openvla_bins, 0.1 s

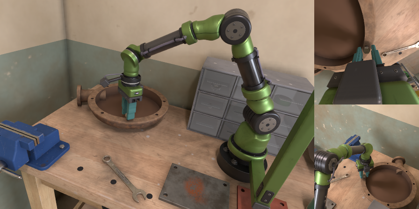R -107 33 771, -13 86 49, 54 48 -69, 29. Camera 542, 13 -86 -50

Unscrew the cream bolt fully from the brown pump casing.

128 128 128 123 159 146 78
